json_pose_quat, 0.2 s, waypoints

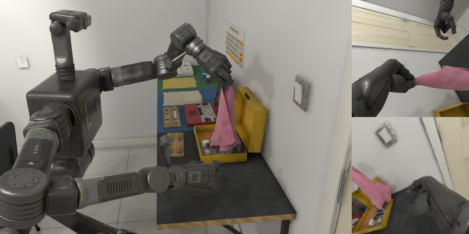R 507 -236 185, 25 89 -37, 96 -28 0, 27, tips 15 26 124, 24 68 126, 6 68 125, -10 40 66, -22 39 59. L 584 -59 386, 63 12 -77, -26 96 -7, 0, tips 13 -39 125, 23 -47 125, 2 -49 126, -10 -43 56, -22 -42 51. Base. Camera 460 -1028 713, -5 91 -41, 100 3 -5
{"right": {"position": [0.507, -0.236, 0.185], "rotation": [0.339, -0.662, -0.498, -0.447], "gripper": 0.027, "thumb": [0.015, 0.026, 0.124], "index": [0.024, 0.068, 0.126], "middle": [0.006, 0.068, 0.125], "ring": [-0.010, 0.040, 0.066], "little": [-0.022, 0.039, 0.059]}, "left": {"position": [0.584, -0.059, 0.386], "rotation": [0.342, -0.134, 0.930, 0.014], "gripper": 0.000, "thumb": [0.013, -0.039, 0.125], "index": [0.023, -0.047, 0.125], "middle": [0.002, -0.049, 0.126], "ring": [-0.010, -0.043, 0.056], "little": [-0.022, -0.042, 0.051]}, "base": [0.000, 0.000, 0.000]}

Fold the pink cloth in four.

{"right": {"position": [0.536, -0.214, 0.202], "rotation": [0.301, -0.723, -0.494, -0.376], "gripper": 0.028, "little": [-0.021, 0.040, 0.059]}, "left": {"position": [0.584, -0.058, 0.387], "rotation": [0.343, -0.073, 0.937, -0.010], "gripper": 0.001, "thumb": [0.017, -0.060, 0.118], "index": [0.021, -0.039, 0.121], "middle": [0.005, -0.038, 0.121], "ring": [-0.010, -0.042, 0.056], "little": [-0.021, -0.040, 0.052]}, "base": [-0.001, 0.000, 0.000]}
